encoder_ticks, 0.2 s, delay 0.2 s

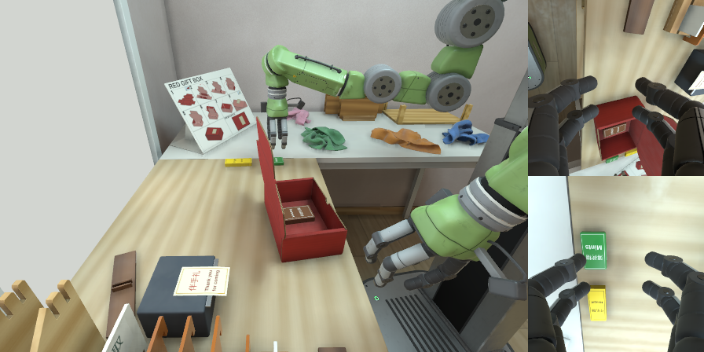R joints 21 1 82 24 51 -136 -55, 525 -367 890, 0 1 -100, 9 100 1, 63, tips 18 -39 146, 18 39 146, -18 39 146, -18 -39 146. L joints 18 -23 65 88 84 -149 -128, 480 234 928, 34 -26 -90, 94 0 35, 40, tips 18 28 147, 18 -28 147, -18 -28 147, -18 28 146. Torso joints 659. Base. Camera 718 469 1258, -15 -85 -51, -98 18 -1
2287,2054,2980,2320,2632,503,1424,63,18,-39,146,18,39,146,-18,39,146,-18,-39,146,2256,1784,2783,3052,3005,350,597,40,18,28,147,18,-28,147,-18,-28,147,-18,28,146,659,0,0,2048

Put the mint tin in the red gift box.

2335,2120,2913,2310,2609,526,1375,63,18,-40,146,18,39,146,-18,39,146,-18,-40,147,2256,1783,2784,3052,3005,350,597,40,18,28,147,18,-28,147,-18,-28,147,-18,28,147,659,0,0,2048
